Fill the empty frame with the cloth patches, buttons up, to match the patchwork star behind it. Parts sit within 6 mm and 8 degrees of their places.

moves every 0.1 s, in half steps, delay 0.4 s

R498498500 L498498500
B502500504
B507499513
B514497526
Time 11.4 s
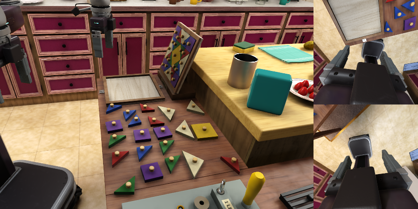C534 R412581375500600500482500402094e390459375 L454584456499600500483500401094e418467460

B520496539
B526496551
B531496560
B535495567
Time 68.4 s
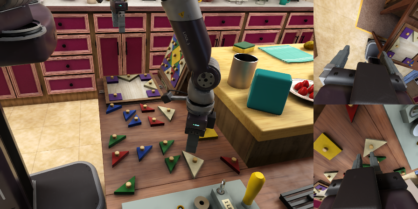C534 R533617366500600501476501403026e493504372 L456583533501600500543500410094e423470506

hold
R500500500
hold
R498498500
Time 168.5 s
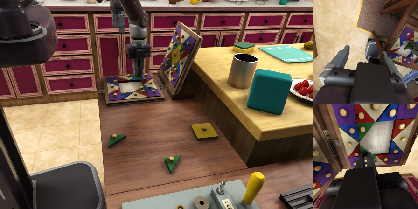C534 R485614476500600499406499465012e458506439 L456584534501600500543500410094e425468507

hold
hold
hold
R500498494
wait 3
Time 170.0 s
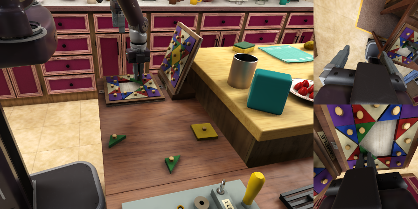C534 R485619476500600499406499466012e459510440 L456584534501600500543500410094e425469508

hold
hold
R499500496500500500510
R499500496500500500506
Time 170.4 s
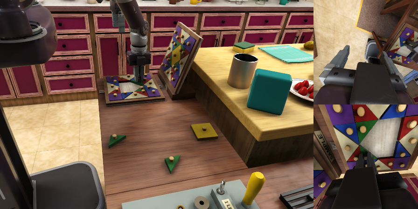C534 R486622477500600499406500466012e459513440 L456584534501600500543500410094e425468508

hold
hold
R498484499
R498462499
R502456485
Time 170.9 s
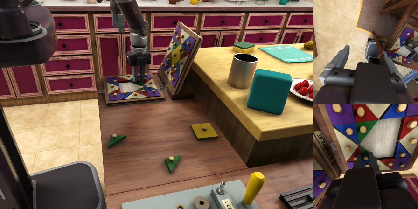C534 R486622477500600499406500466018e459513440 L456584534501600500543500410094e425469508

R509470461
R519486434
R525496409
R528498396500500502508e523480445
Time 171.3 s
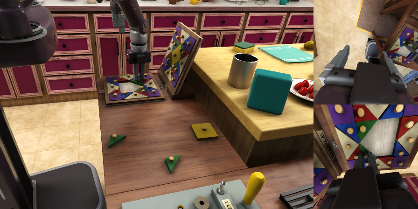C534 R486618477500600499406500466018e459510440 L456584534501600500543500410094e425468508

R528498390e522484441
R528498390498500500500
R528498390
R528498390
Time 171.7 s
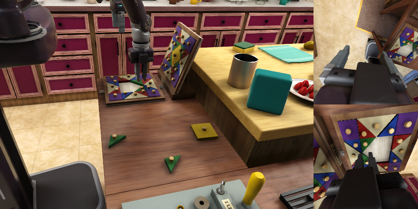C534 R489615464500600500406500466018e462503432 L456584534501600500543500410094e425469508

R529498392
R529500392
R529500392
R529498392
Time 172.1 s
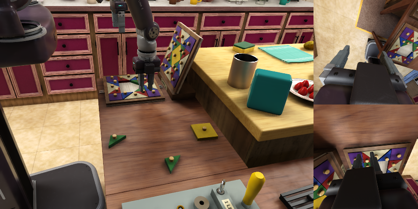C534 R496615440499600500406499466026e467499419 L456584533501600500543500410094e425468508

R528498390
R528500390
R529500392
R529500392
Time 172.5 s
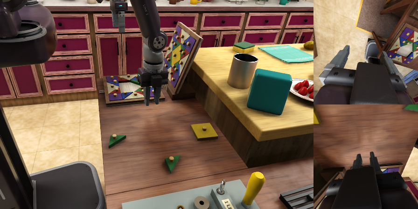C534 R503615417499600500406499466026e472497405 L456583533501600500543500410094e425468508

R529500392
R529504394
R528510398
R523512412e504530450 Le502502500
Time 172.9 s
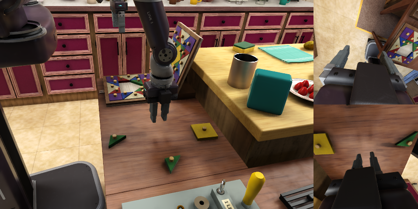C534 R509615393499600500406499466026e476497390 L456583533501600500543500410094e425468508

R517508434
R511504460
hold
R499500496
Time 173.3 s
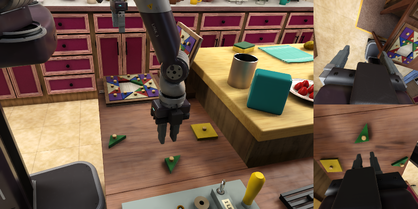C534 R516616370499600500406499466026e479500375 L456583533501600500543500410094e425468508

hold
hold
hold
hold
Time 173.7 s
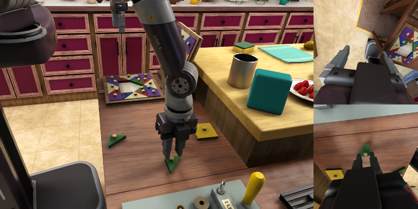C534 R518618361499600500406499466026e480504370 L456583533501600500543500410094e425468508

R499498502
hold
R499498502
hold
hold
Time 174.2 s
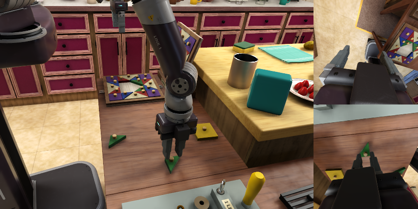C534 R518618361499600499406499466026e480504370 L456583533501600500543500410094e425468508

R497512503
R497526505
R499528502
R498520500
R498510500
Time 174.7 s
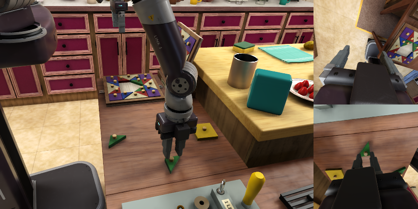C534 R518618361499600499406499466026e480504370 L456583533501600500543500410094e425468508

hold
hold
hold
R498498500500500500474
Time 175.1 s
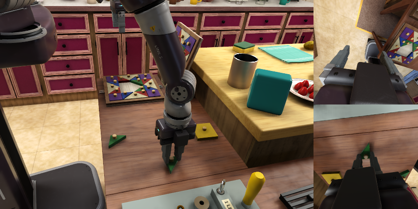C534 R518623361499600499406499466026e481509370 L456583533501600500543500410094e425468508

hold
hold
hold
R498486500
R498462500
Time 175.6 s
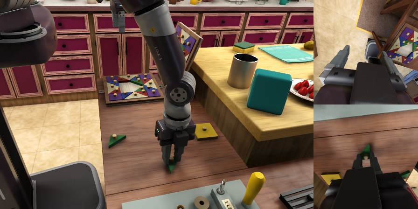C534 R518624361499600499406499466015e481509370 L456583533501600500543500410094e425468508

R494452510500494500500
R482458529500486500500
R472468552500476500500
R463474575500466500500
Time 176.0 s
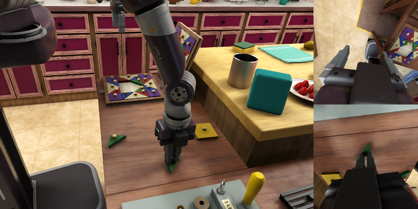C534 R518622362499600499406499466012e480506370 L456583533500600500543500410094e425468508

R457482591500458502500
R452492596502454501500
R450498597502454501500
R450498597502454501500
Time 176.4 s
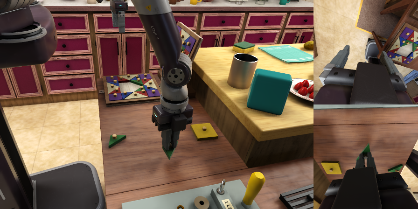C534 R515614368500600499410499456012e478499375 L456583533500600500543500410094e425468508

R452498596502454500500
R452500596502454500500
R452500596502456501500
R450500597502456501500
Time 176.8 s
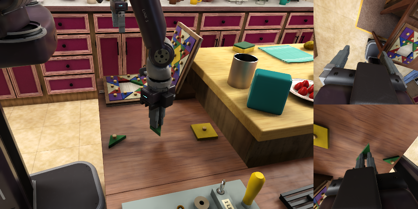C534 R504612391500600498432499426012e472493391 L456583533500600500543500410094e425468508

R450500597502454501500
R452500596502454501500e465506560 Le500502502
R452500596502454501500
R452500596502454501500
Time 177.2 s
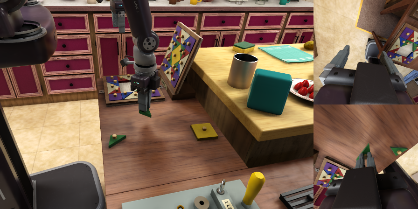C534 R495612410501600498457499410012e469492401 L456583533501600500543500410094e425468508

R454504596502456501500
R455508594502456501500
R460508578502462501500
R471506559502472500500
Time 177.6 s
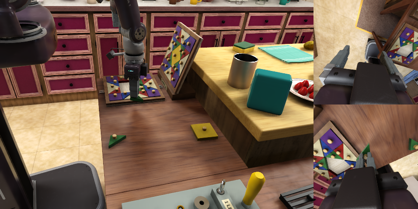C534 R483612434501600498495498400012e459492418 L456583533501600500543500410094e425468508

R482504533502484500500
R493502514
hold
R500500498
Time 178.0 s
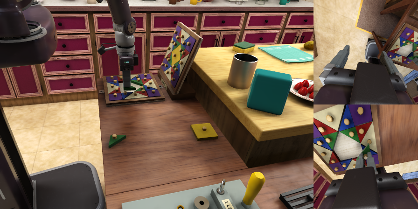C534 R474614452501600499525499403012e453496429 L456584534501600500543500410094e425468508

hold
hold
hold
hold
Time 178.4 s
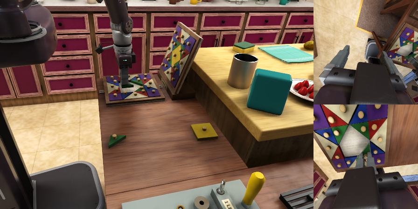C534 R473615455501600500530499405012e453496430 L456584534501600500543500410094e425468508

R499500496
R501500496
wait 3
R496510499
R495522497500502500500
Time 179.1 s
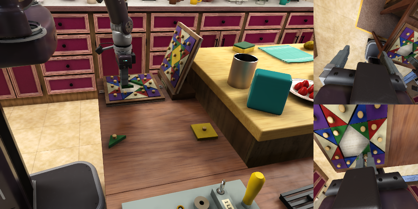C534 R473615455501600500530499404012e453496430 L456584534501600500543500410094e425468508

R497526497
R497522497
R497516495
R496510493
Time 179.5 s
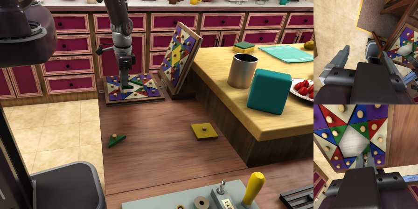C534 R473617455501600499529499404012e453497430 L456583533501600500543500410094e425468508

R496506493
R497502497
R500500498
R500500498
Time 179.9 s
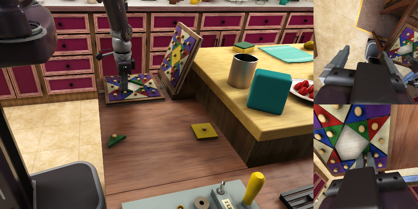C534 R472621455501600499529499404012e454501431 L456584534501600500543500410094e425468508

hold
hold
R500500498500500500510
R500500498500500500506
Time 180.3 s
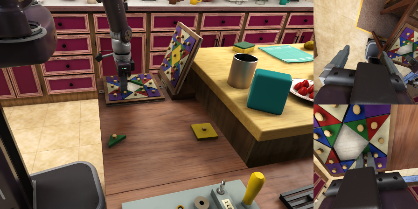C534 R472622454501600500529499404012e454502431 L456584533501600500543500410094e425468508

hold
hold
R500486498
R500462498
R498456484
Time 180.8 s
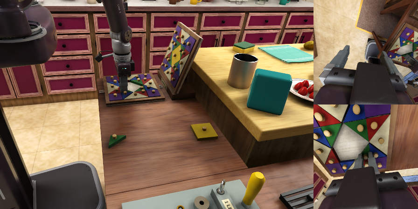C534 R472622454501600499529499404018e454502431 L456584534501600500543500410094e425468508

R499472461500502500500
R502488432500504500500
R504496406500504500500
R502498390498504500508
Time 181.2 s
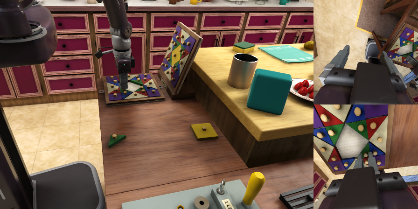C534 R472617454501600500529500404018e453499430 L456584534501600500543500410094e425468508

R501500386498506500500e519488437
R501500386500506500500e516492430
R501498386500506500500e520492431 Le502500500
R501500386498506500500
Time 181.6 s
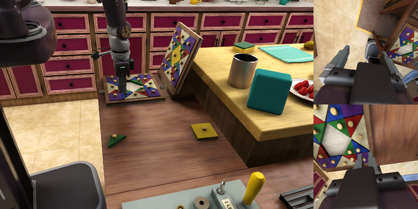C534 R473615438501600500526500404018e455493422 L456584534501600500543500410094e425468508

R503502388498504500500
R504504392498504500500
R503508396498504500500
R503510411500504500500
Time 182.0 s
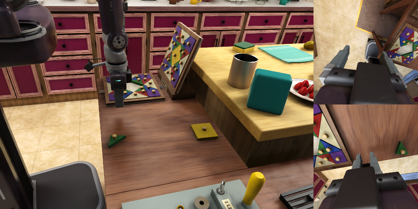C534 R473615413501600500522500402026e460490408 L456583533501600500543500410094e425468508

R504508433500504498500
R506504459
R504500483
hold
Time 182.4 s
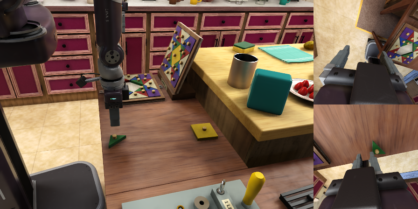C534 R474617388500600501519501402026e467491387 L456583533501600500543500410094e425468508

R502498500
hold
hold
hold
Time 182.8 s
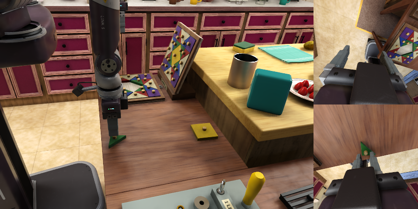C534 R474618382501600500518500402026e465492382 L456583533501600500543500410094e425468508

R500514498
R500528500
R498528500
R498520499
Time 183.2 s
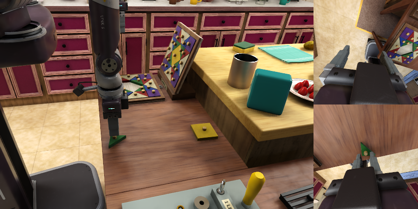C534 R474618382501600500518500402026e464493382 L456583533501600500543500410094e425468508

R498510499
hold
R500498500
hold
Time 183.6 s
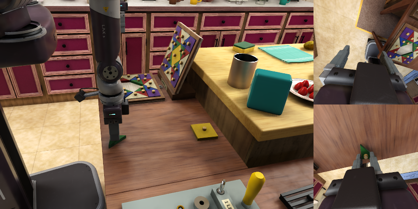C534 R475624382501600500518500402026e464498382 L456583533501600500543500410094e425468508

R500500500500500500474
hold
R498498499
hold
R498494499
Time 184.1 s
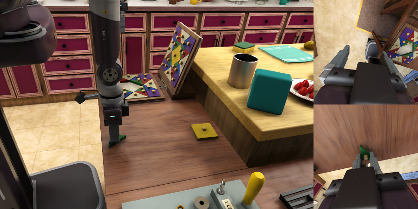C534 R475625382501600500518500402026e464499383 L456583533501600500543500410094e425468508

R500474500
R501456504
R497456521
R494466543500498500500
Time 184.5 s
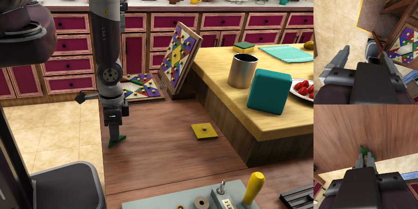C534 R475625382501600500518500402012e464499382 L456583533501600500543500410094e425468508

R493472570500494500500
R490478591500492502500
R490488599500492502500
R488498602502492500500
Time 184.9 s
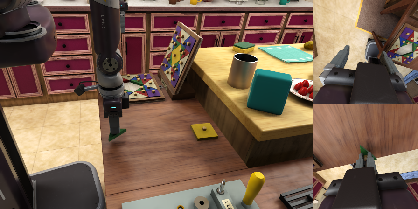C534 R475616385501600499518499402012e462490387 L456583533500600500543500410094e425468508

R487502604502492500500
R487502604502494500500
R487502606502494501500
R489500606502492501500
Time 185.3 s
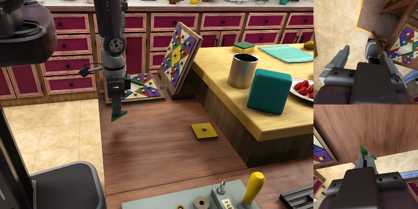C534 R474612403501600498522498403012e459488398 L456583533501600500543500410094e425468508

R489500606502492501500
R489500606502492501500
R491500603502492501500
R491502603502492500500
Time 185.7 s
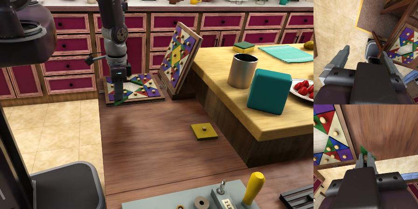C534 R472612426501600498527498404012e456489414 L456583533501600500543500410094e425468508

R493506603502494500500
R493508597502494500500
R494506574502494501500
R494504549
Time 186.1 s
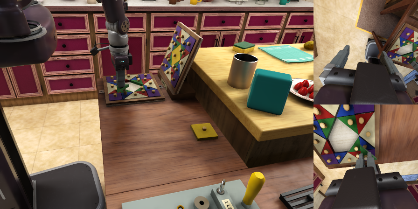C534 R470612449501600498533498406012e452492427 L456583533501600500543500410094e425468508

R496502526502498500500
hold
R500500500
hold
